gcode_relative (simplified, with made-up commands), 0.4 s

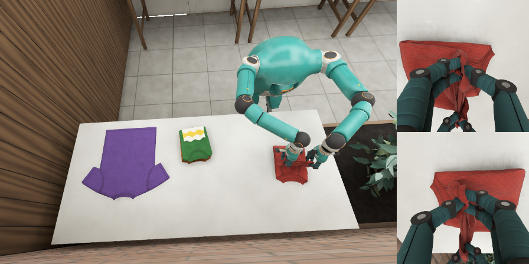R 622 -92 904, 11 2 -99, -99 14 -10, 0, tips 0 -6 143, 12 8 145, -12 7 145. L 642 37 903, 11 -4 -99, 98 -14 12, 0, tips 0 7 143, 12 -8 145, -12 -8 145. Base. Camera 923 -542 1963, -43 -1 -90, 6 100 -4

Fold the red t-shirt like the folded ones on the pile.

T1 G91 G1 X19.8 Y-2.3 Z-22.9 A0.5 B-1.6 C0.0 S0.0
T2 G91 G1 X19.8 Y-2.8 Z-22.3 A-0.8 B-1.4 C0.0 S0.5
M100 (base) -0.1 0.3 0.0
